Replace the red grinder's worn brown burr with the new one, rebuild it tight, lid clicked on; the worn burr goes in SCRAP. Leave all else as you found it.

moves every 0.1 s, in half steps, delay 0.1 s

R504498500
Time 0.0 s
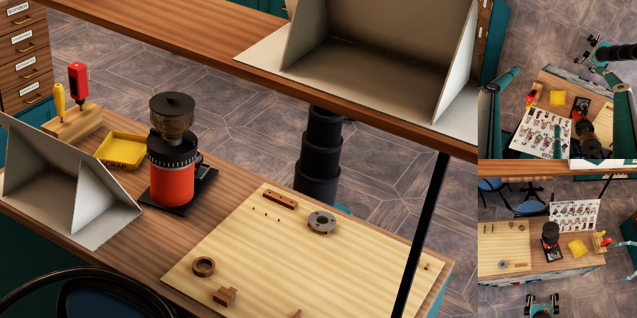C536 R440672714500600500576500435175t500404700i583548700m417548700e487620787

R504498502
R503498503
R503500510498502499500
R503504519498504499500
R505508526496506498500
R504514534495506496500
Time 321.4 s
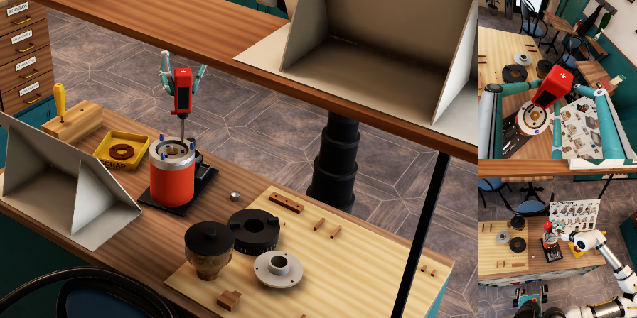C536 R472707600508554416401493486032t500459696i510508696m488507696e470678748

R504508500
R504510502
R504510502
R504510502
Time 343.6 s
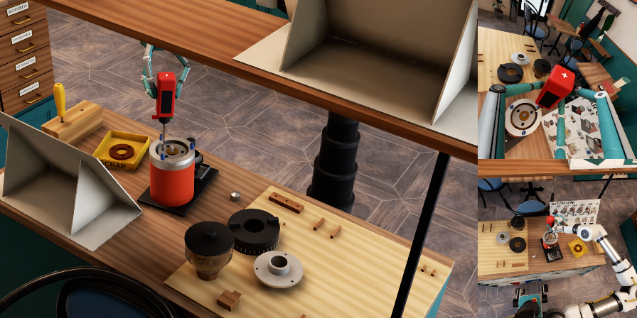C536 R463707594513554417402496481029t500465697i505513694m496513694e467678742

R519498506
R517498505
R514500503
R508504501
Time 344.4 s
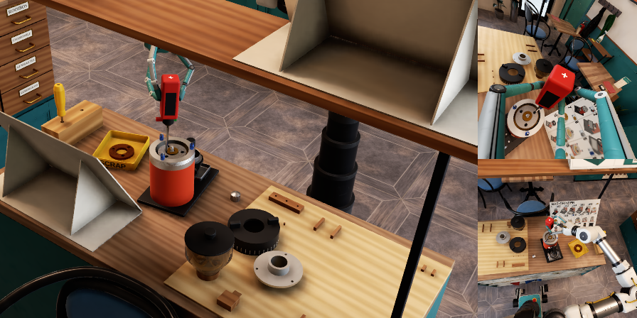C536 R466709595513554417402496481029t500465697i505513694m496513694e467678743

R504510500
R504510500
R506510500
R506510502
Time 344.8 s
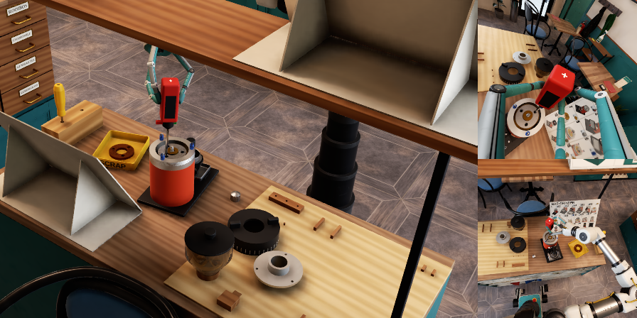C536 R466712595513554417402496481029t500465697i505513694m496513694e467679743

R506510502
R504508502
R504496502
hold
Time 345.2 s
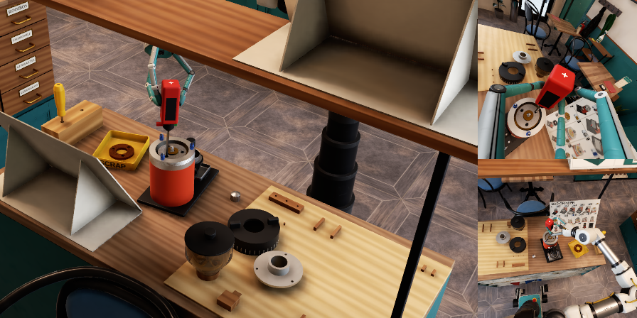C536 R466713595513554417402496481029t500465697i505513694m497513694e467679743

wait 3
R504496500
hold
R504500500
R504504500
R504508500
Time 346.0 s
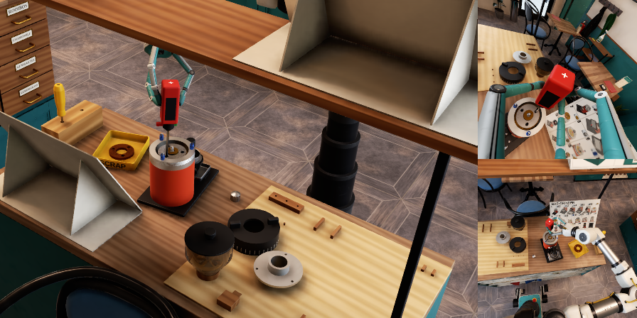C536 R466713595513554417402496481029t500465697i505513694m496513694e467679743

hold
R504510502
hold
R502510501
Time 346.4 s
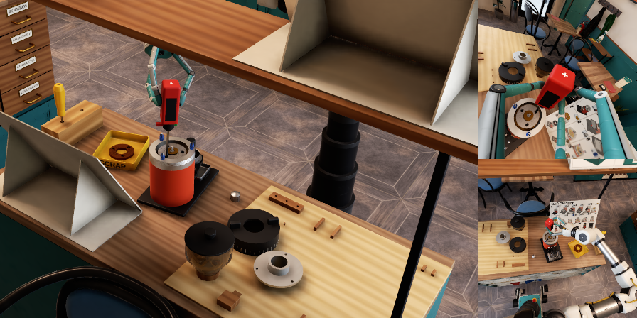C536 R466713595513554417402496482029t500465696i505513694m497513694e467679743

hold
R502510501
R502510501
hold
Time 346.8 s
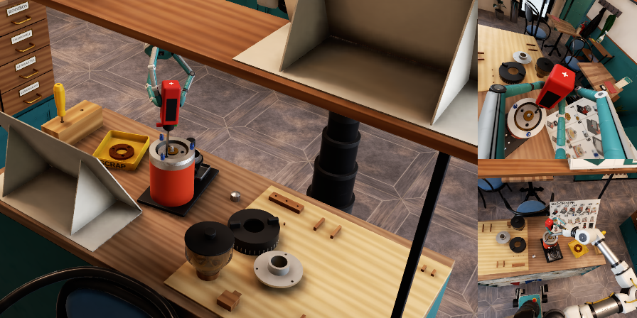C536 R466714595514553417402496481029t500465696i506513694m498513694e467679743

R501510503
R501510503i468473479m525471480
hold
R498510504i465472476
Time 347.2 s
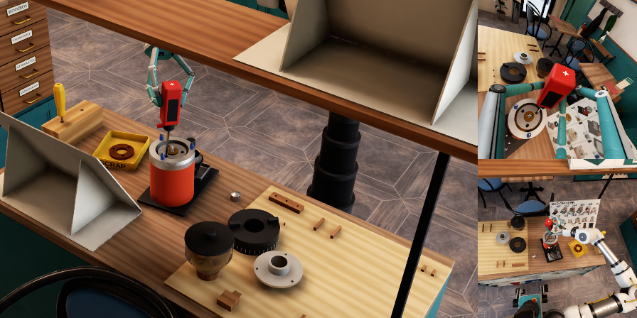C536 R466714594515554417402497480030t500466696i508513695m500515694e467679743

hold
R498512504
Ri465473477m523469481
hold
hold
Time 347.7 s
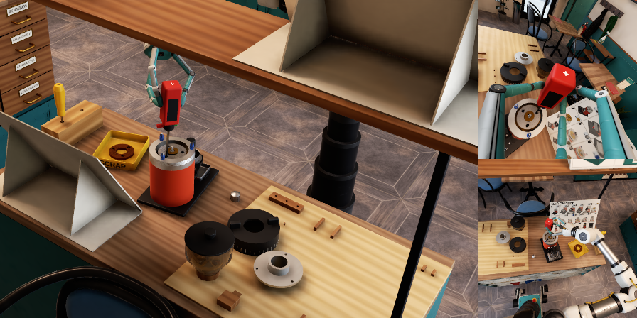C536 R466714595516553417402497480030t500466696i508513695m500514694e467679743

R499502502
R499494502
R499488502501500503500i464473476m523468480
R497484501501494503500
R497484501499488502500
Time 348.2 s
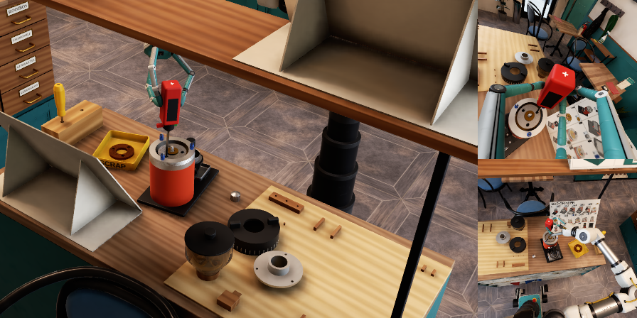C536 R466713595516554418402497479030t500466696i507513695m499514694e467679742

R496484498499484502500
R498484499497482501500i467474477
R501484498497482501500i468474478
R501484498497480501500i470475479m528469478
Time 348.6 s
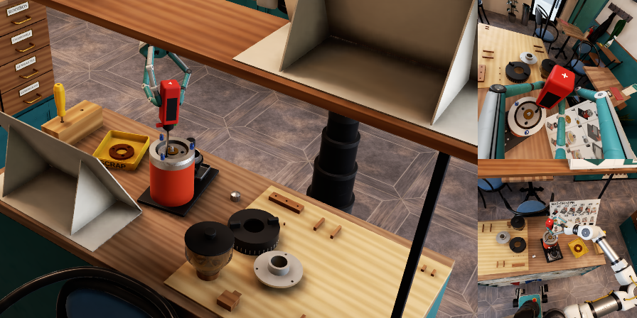C536 R465713595524555420405496469029t500465696i504513694m496513695e466680740

R503484499498482499500
R504484500500486500500
hold
Ri472474481
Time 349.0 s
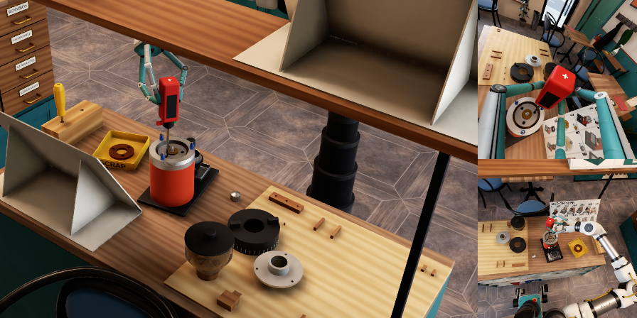C536 R466711594531554422408496461029t500465697i503514694m495513695e465680737

hold
R504498502
hold
R502494501
R504480502
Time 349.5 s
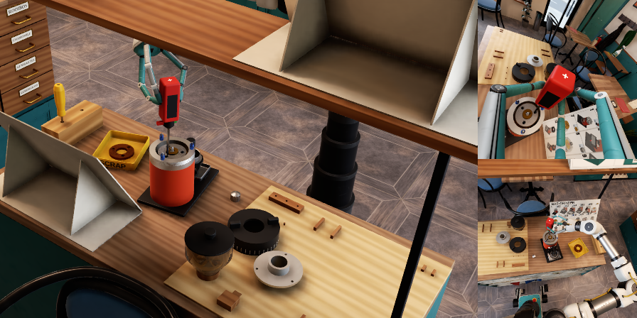C536 R466711594532554422409496460029t500465697i503514694m495513695e465680737

R504462502
R504446502
R500442506500502500500
R484450519501506498500
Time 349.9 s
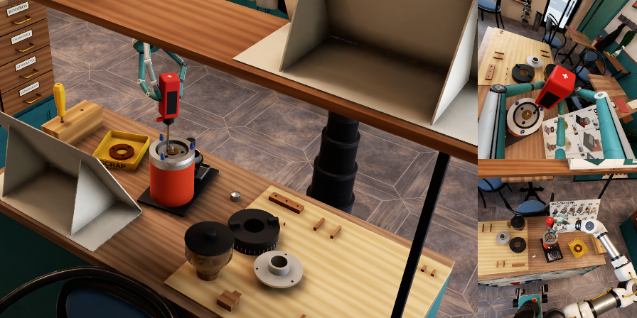C536 R466706595532554422408496460029t500465697i503514694m495513695e464679737

R466466540501512498500
R441478565502520496500
R423486583502528494500
R412490596502532494500
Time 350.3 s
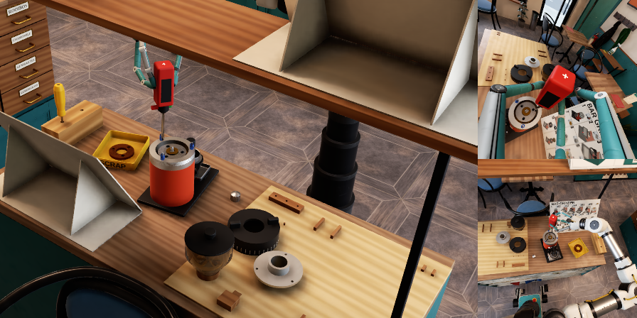C536 R459701600527554420406497466029t500465697i503514694m495513695e467678744

R407496603503534493500
R410504606502534494500
R413512609502534496500e554498580
R418524611501534498500e558500580
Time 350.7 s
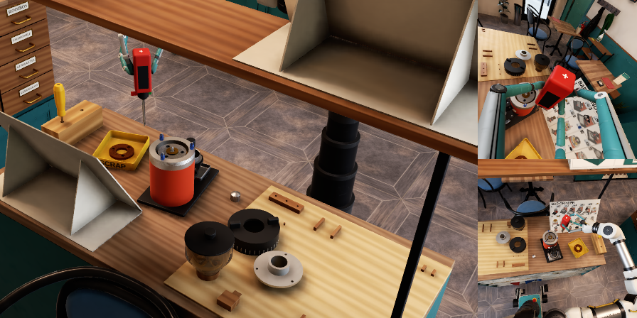C536 R443702616514555417401501484029t500465697i503514694m495513695e475677756

R422530613500534500500e560502576
R424534614500534500500e561502572
R426536614500534500500i473473481m530469478
R426538614500534500500
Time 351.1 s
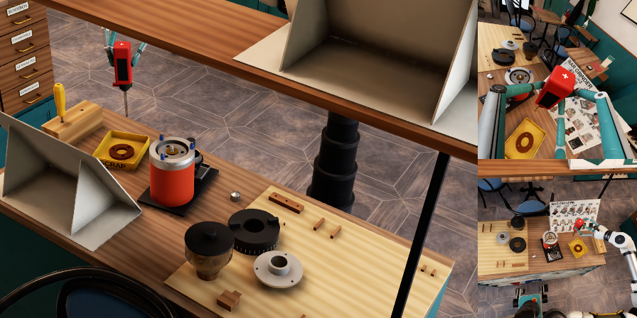C536 R429707633499554416400501502029t500465697i503514694m496513695e484677767

R426538613500534500500
R426538613502532501500
R426538613502532501500
R425538612502532501500
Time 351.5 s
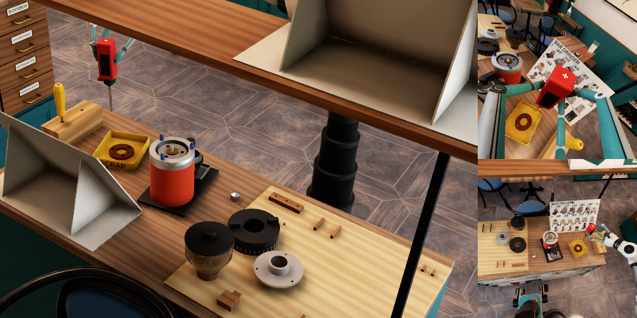C536 R416713651484554418402502520029t500465697i504513694m496513695e493677775

R425538612500534500500
R425538612500534500500
R427536611500534500500
R433538602500530500500
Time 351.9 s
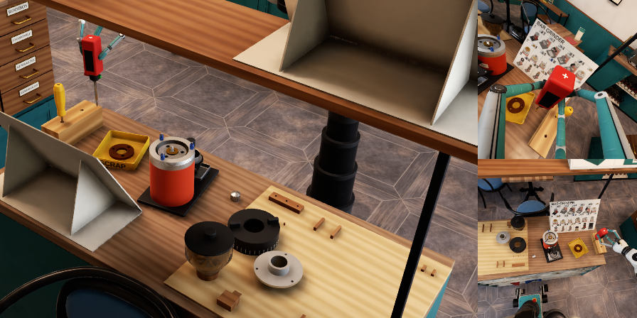C536 R403720669470555422407502537029t500465697i504513694m496513695e498677779

R442540589500526500500
R460542561500518500500
R478540534
R492530514502506501500
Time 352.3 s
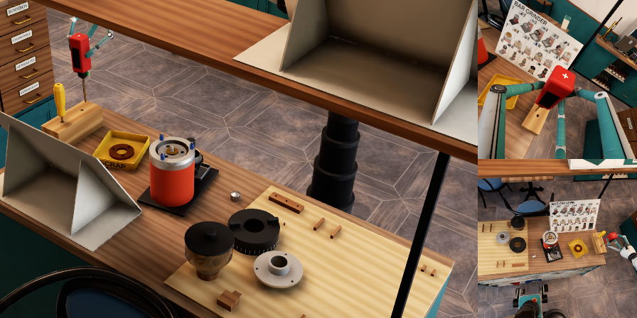C536 R393727682460554426412502548029t500465697i504513694m496513695e501679781

hold
hold
hold
hold
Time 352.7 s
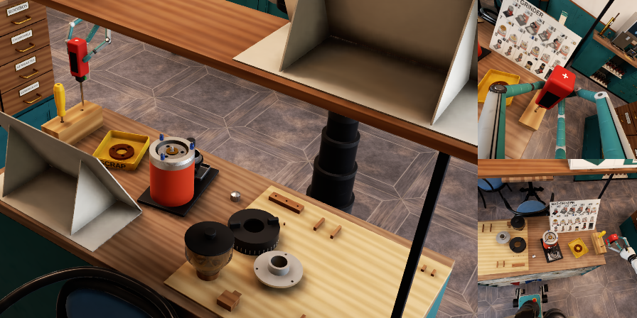C536 R392730683459555427413501550029t500465697i504513694m496513695e501679781

hold
hold
Ri474473482m530470478
R503494497
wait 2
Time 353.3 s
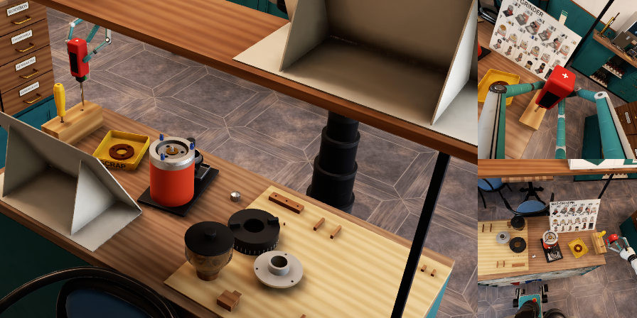C536 R392730683459555427413501550029t500465697i504513694m496513695e501679781

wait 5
R503496499
R500498496
R496502494
R496504494
R500506496
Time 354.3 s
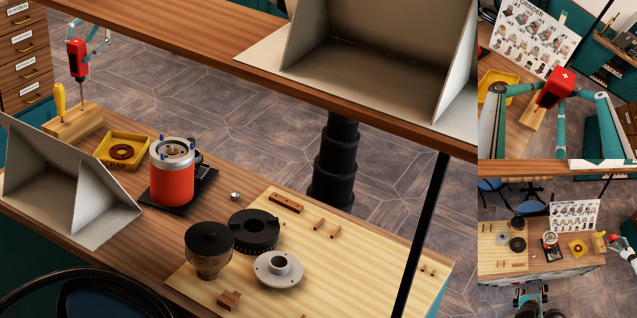C536 R392731683459555427413501550029t500465697i504513694m496513695e500679780

R503506499
R504508500
R504508500
R503508499
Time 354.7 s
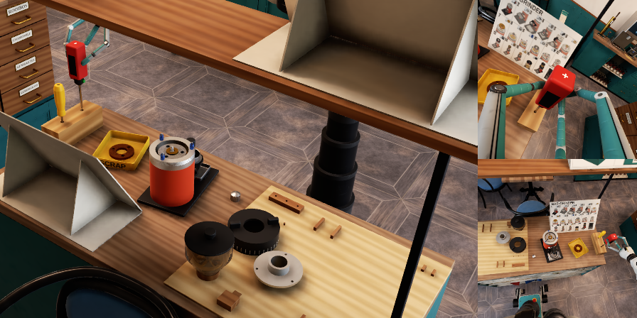C536 R391733682459555427413501550029t500465697i504513694m496513695e499680780

R503508499i474472482m530470477
R503506499
R504504500498500499500
hold
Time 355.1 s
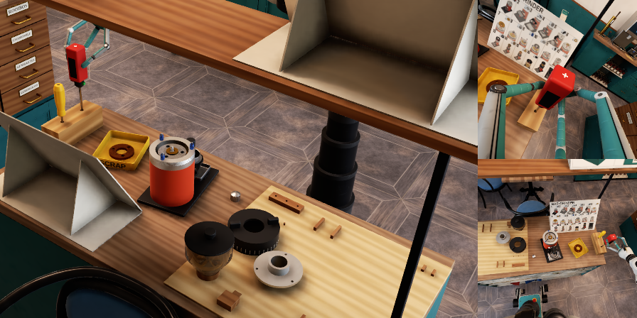C536 R391735682459555427413501550029t500465697i504513694m496513694e499681780

hold
hold
hold
R504514500
R504532500
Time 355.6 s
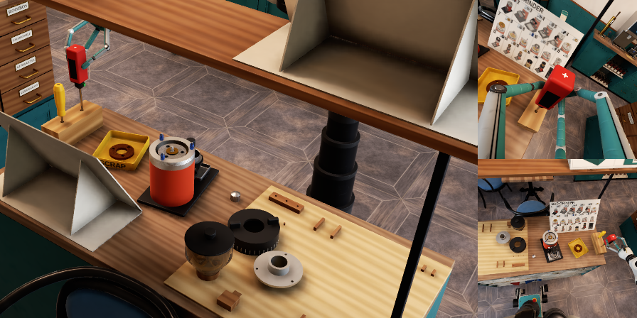C536 R391735682459554427413502550029t500465697i504513694m496513694e499682780

R504550500
R504564502
R501578503i470473480m527473480
R494558498
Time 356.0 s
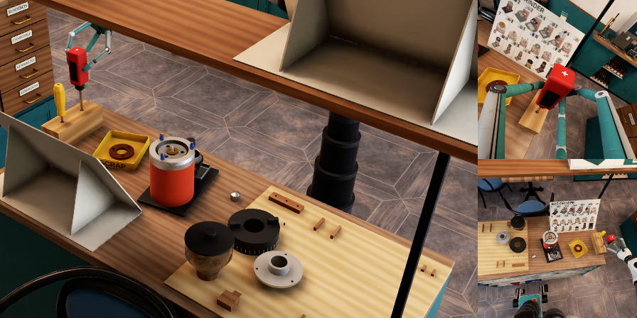C536 R392743682459555427413502550029t500465697i506513694m498513693e499686779

R503532499
R504514500501500503500i473473481m530472479
R504502500
hold
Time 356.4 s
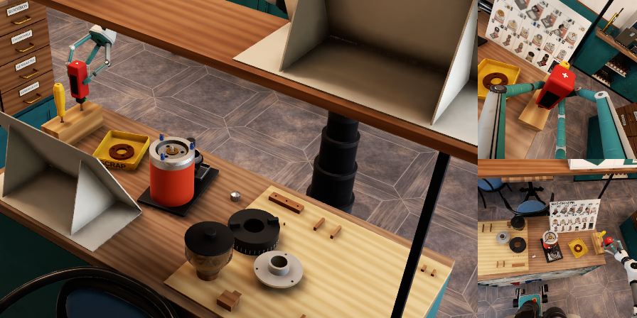C536 R391749682459554427413502550029t500465697i505513694m497513693e498688779

hold
hold
Rt500537490i478481487m524480486
Rt500513498i493492497m508492496
Rt500499500i501499500m500499500
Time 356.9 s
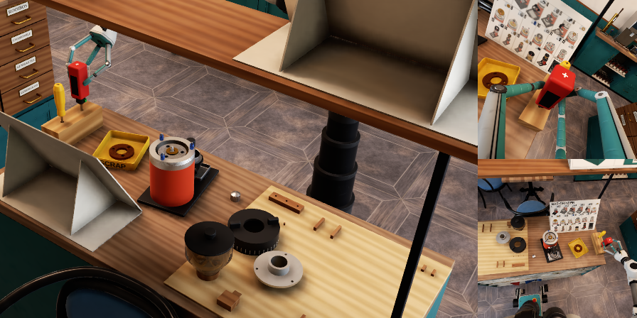C536 R391749682459554427413502550030t500466697i504514694m496514694e498688779

Rt500498500i501500500m500500499
Rt500498500i502500500m500500499
Rt500499500i502500500m499500500
Rt500495500i509502501m493502501
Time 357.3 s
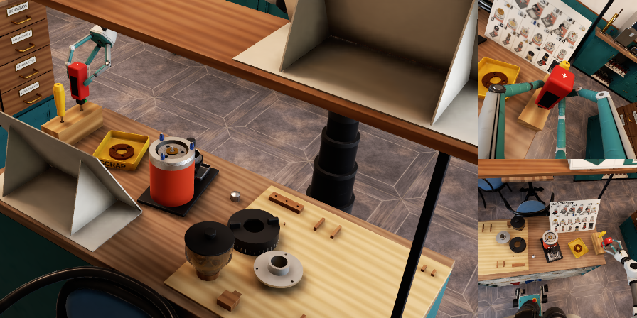C536 R391749682459554427413501550035t500461697i507515694m494515694e498688779

Rt500487501i526507504m477507504
Rt500489502i525507504m475507504
Rt500496502i517504503m481504503
Rt500502501i507501501m491501501
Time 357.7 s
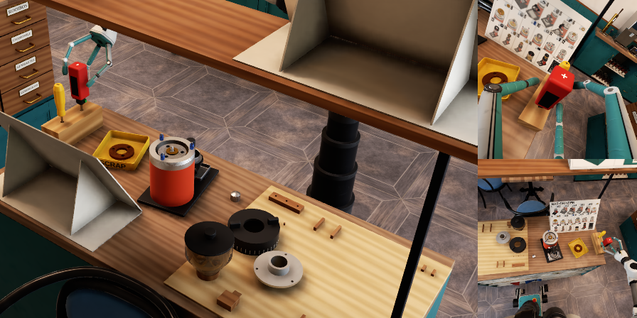C536 R391749682459554427413501550073t500450699i533522699m468522699e498688779

Rt500504500m496500501
Rt500504500m498500501
Rt500504500i501500500
R503492499t500504500m499499500
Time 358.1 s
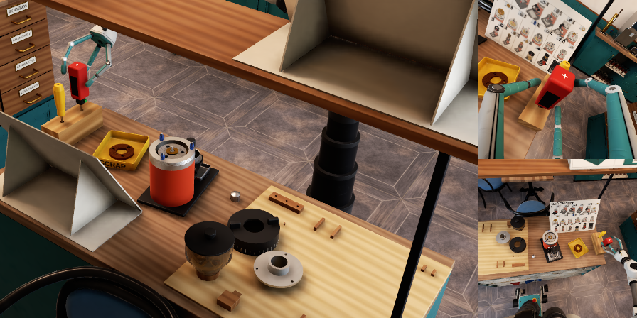C536 R391749682459554427413501550073t500455700i536522699m464522700e498688779

R503474499
R503450499
R503422499
R504402500
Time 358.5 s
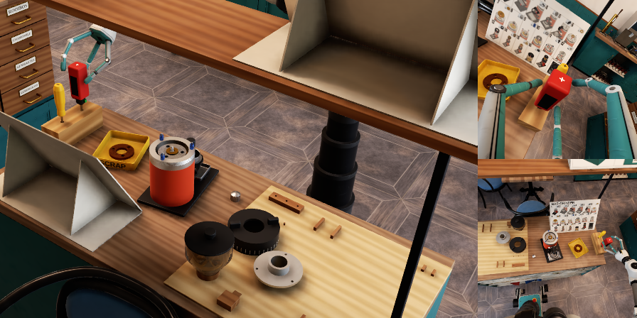C536 R391743682459554427413501550072t500457699i536521699m463521700e499685779

R508392497e502466505
R514392493503498499500e503468503
R533410477506494496500e500462500
R557436460511490494500e500458500
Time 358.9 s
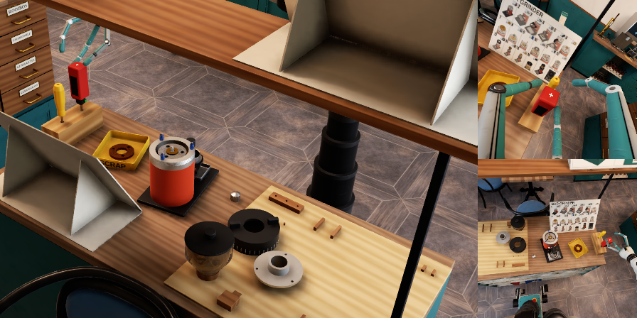C536 R393727681459555427413501549072t500457699i536521699m463521700e500679780

R588464438516484492500e497456497
R611480422519480490500
R627494411523476490500
R633500405523474490500
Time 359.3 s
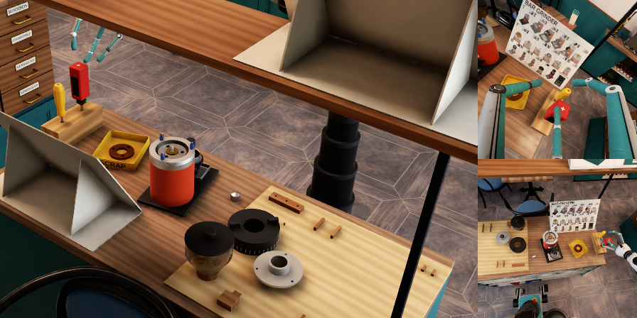C536 R408724671469564429409501541072t500457699i536521699m463521700e500671780

R636502404525474491500
R636502404525474491500
R636502404527474492500
R636502404527474492500e446494457
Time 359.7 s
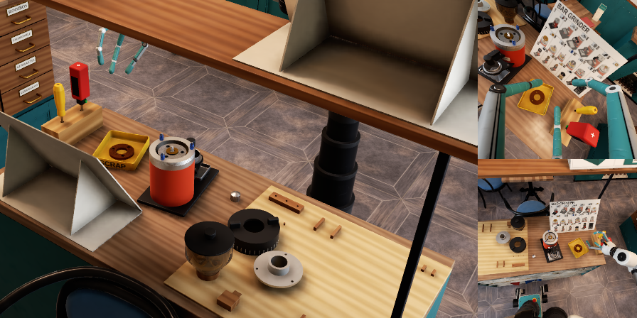C536 R427725658480573434405501530072t500457699i536521699m463521700e497665777

R636504404526474493500
R636504404528476494500
R633504405530476495500
R631506406535478495500
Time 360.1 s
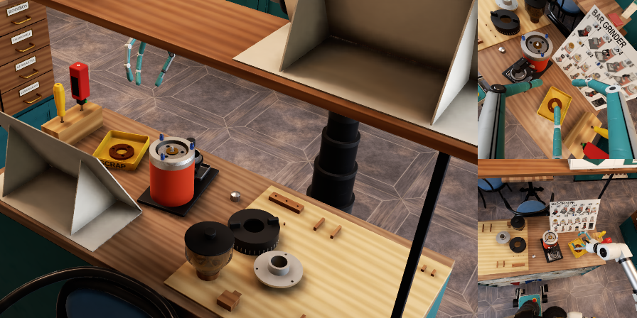C536 R448727644491582444401501517072t500457699i536521699m463521700e488665770

R628508407536480495500
R626510408540482497500
R623510409541482499500
R622510411543484500500e413592284
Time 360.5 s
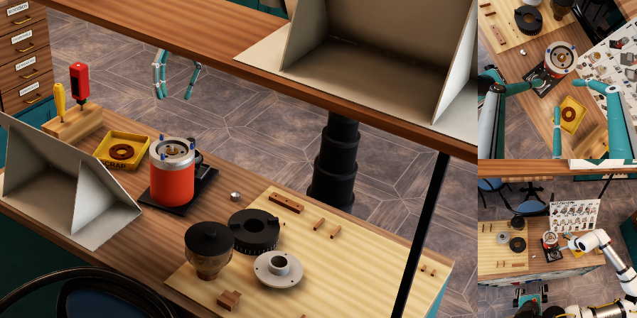C536 R471730629499593463400501505072t500457699i536521699m463521700e467680742

R623510409542484502500e436572265
R625512410544484503500e459550261
R627522411542484504500e482528268
R623538414539486505500e498500292
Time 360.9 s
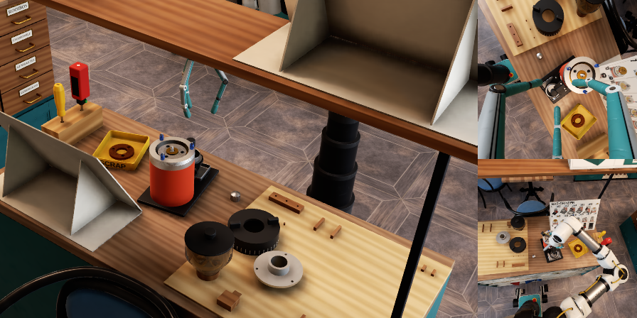C536 R489733616501599485400501496072t500457699i536521699m463521700e458690704

R612566425531492504500e510494338
R597594436523496503500e518512376
R581618449512502503500e521538416
R568634459504506500500e523560444
